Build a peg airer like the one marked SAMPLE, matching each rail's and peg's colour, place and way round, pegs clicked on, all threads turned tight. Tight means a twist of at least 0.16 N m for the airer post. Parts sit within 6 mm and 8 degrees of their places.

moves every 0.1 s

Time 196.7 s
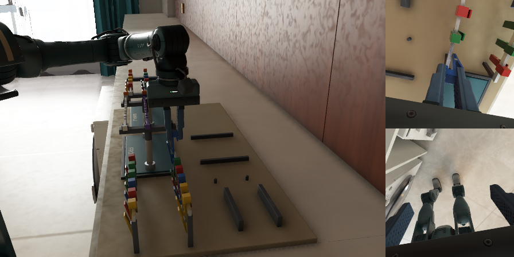C522 R410557333500600500442500419110e348514293 L489582449500600501401500486014e449543510

L496453520496500499500
L494459530495500499500
L492467538495500500500
L492478544495500500500
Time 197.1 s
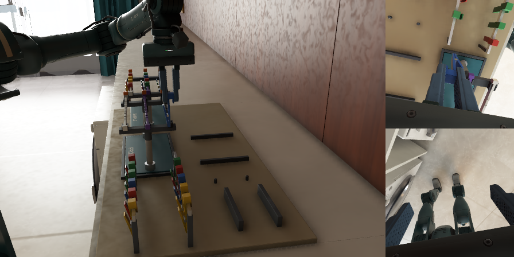C522 R410557333500600500442500419110e348514293 L487564461501600494401500486014e441536518

L491488548495500499500e455478528
L490494551496500499500
L490497552496500499500
L491498552
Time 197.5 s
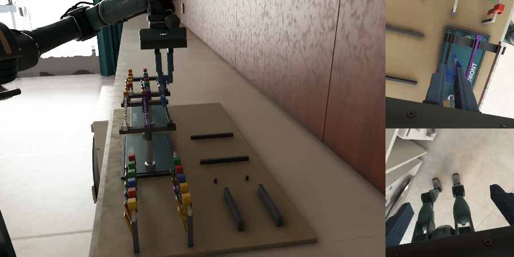C522 R410557333501600500442500419110e348514293 L483561483502599487401500486014e421527528

L491498552
L491499551
L491503548501501501500
L493515538506501501500
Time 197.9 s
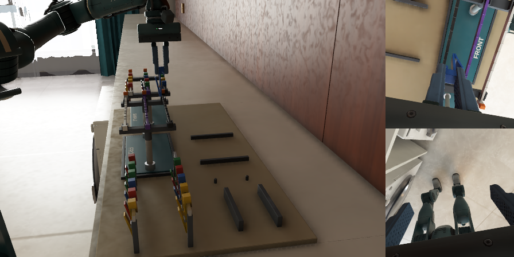C522 R410557333501600500442500419110e348514293 L479560505501599487401500486014e408524532

L495527526510500501500e490500502
L498535514511499502500
L500537507509500501500
L500529503505500501500
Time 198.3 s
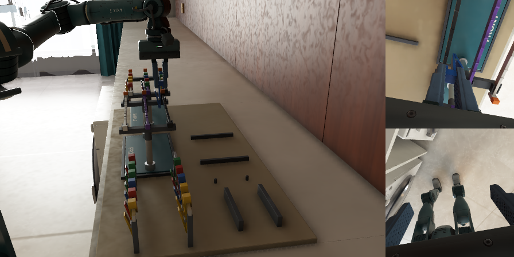C522 R410557333501600500442500419110e348514293 L478574512499600501401499487014e405523532

L500517500
L500507499
L500502500
hold
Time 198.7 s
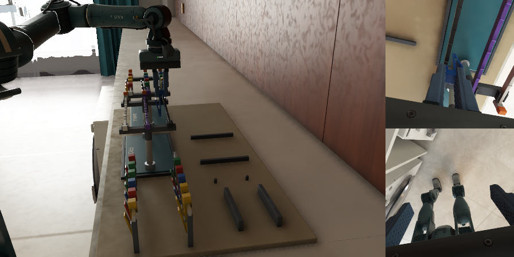C522 R410557333500600500442500419110e348514293 L477579513499600502401499486014e406523532

hold
hold
L503501500501500500500
L506503501
L505506501
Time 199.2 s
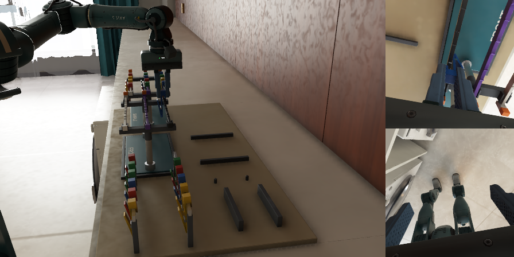C522 R410557333500600500442500419110e348514293 L479580513499600503401499486014e407523532

L502509501
L500511500
L500511500
L501511500
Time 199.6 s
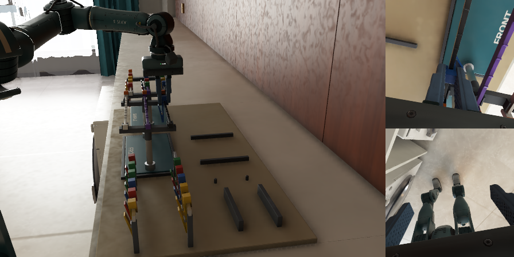C522 R410557333501600500442500419110e348514293 L479583513499600503401500486014e407524532

L500511500500499500500
L500512501
L500511501
L500507501
L499503501
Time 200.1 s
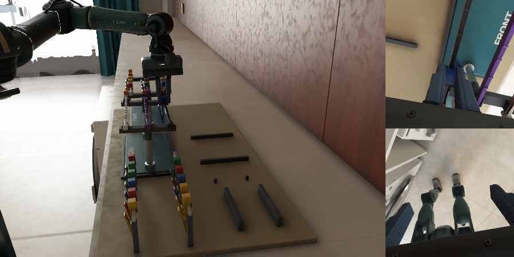C522 R409557333501600500442501419110e348514293 L479584513500600503401500486014e407523532

L499501501
L499499501
L499498500500500500500e498503501
hold
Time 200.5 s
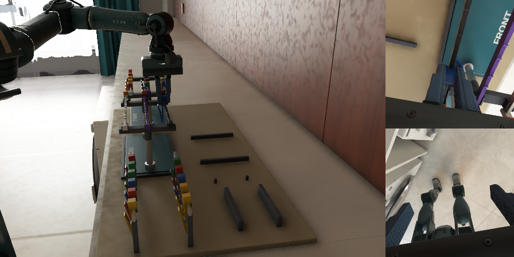C522 R410557333500600500442500419110e348514293 L479583513499600502401500486014e407524532

L500500500
hold
L500500500500500500515
hold
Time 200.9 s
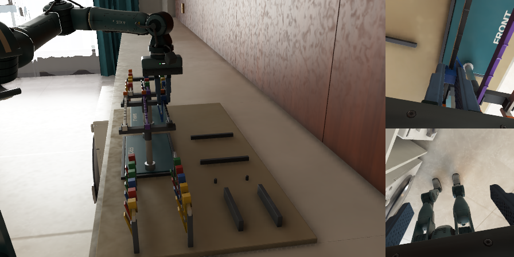C522 R410557333501600500442500419110e348514293 L479583513499600502401500486020e407524532

hold
hold
hold
hold
L500489499
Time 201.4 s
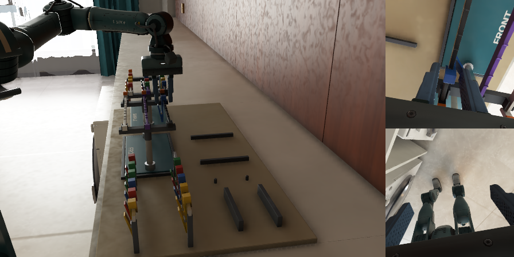C522 R410557333500600500442500419110e348514293 L479583513499600503401500486029e407524532

L499478497
L498475489
L496479478
L494490463
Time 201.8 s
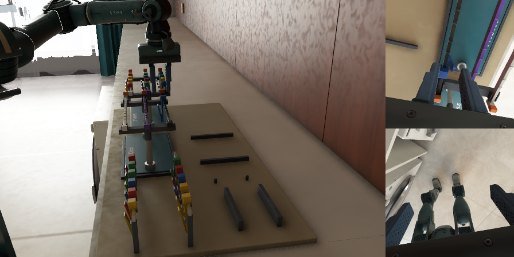C522 R410557333500600500442500419110e348514293 L478574508500600503401500486029e407523532

L492500452e513505498
L491505448
L492506447
L492506448
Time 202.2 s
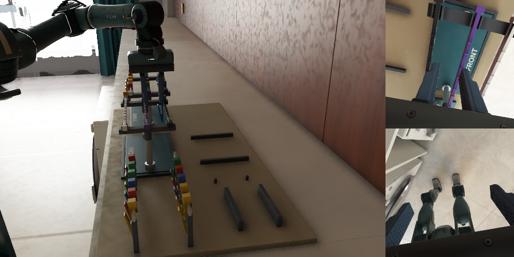C522 R410557333500600500442500419110e348514293 L474575484500600503401500486029e415525530

L491506448
L491506448
L491506448
L491507448
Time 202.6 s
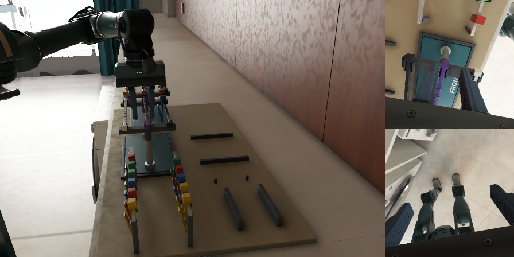C522 R410557333501600500442500419110e348514293 L470578461500600503401501486029e429530525

L492507448
L492508449500500501500
L492510452
L494517464e526516475
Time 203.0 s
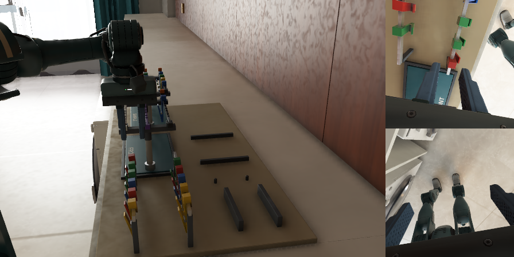C522 R410557333500600500442500419110e348514293 L467582440500600503401500486029e448541511

L496523478
L498521490
L499516496
L501508499
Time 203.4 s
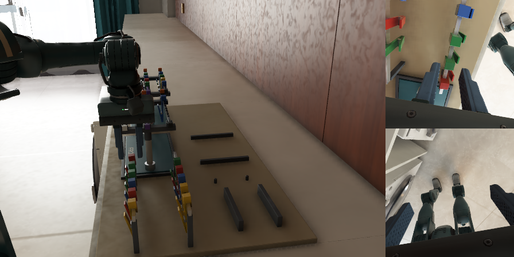C522 R410557333501600500442500419110e348514293 L466590436500600503401500486029e451544507

hold
hold
hold
L500509500
L501517500
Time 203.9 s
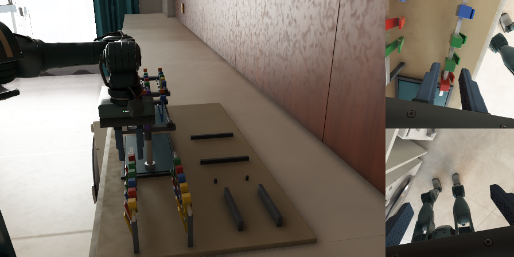C522 R410557333501600500442500419110e348514293 L466592436500600502401500486029e451545507

L501518500
L501514500500499499500
L500508500
hold
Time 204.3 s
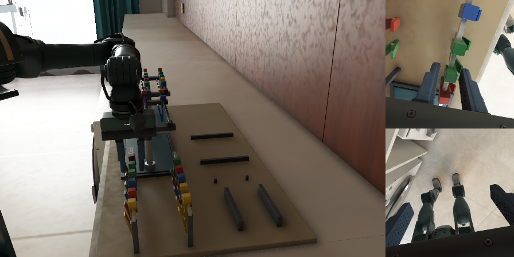C522 R410557333500600500442500419110e348514293 L466598436500600502401501485029e451546508

hold
L500500500499500500471
hold
hold
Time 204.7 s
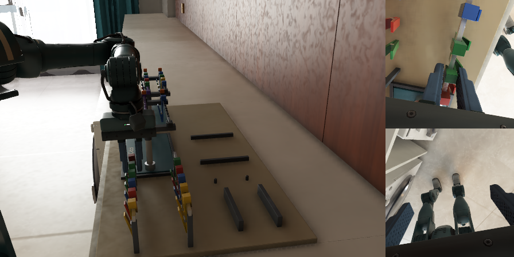C522 R410557333500600500442500419110e348514293 L466598436500600502401501485019e450545508

hold
hold
hold
L500487500
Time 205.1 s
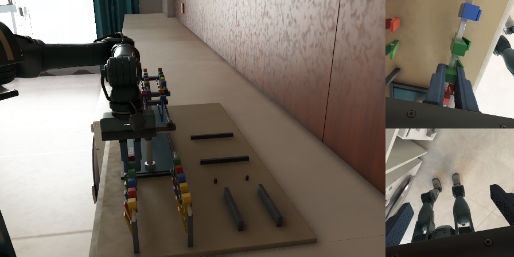C522 R410557333500600500442500419110e348514293 L466597436500600502401501485014e450545508

L500472500
L499457500
L499449503499501500500
L499451516497501500500
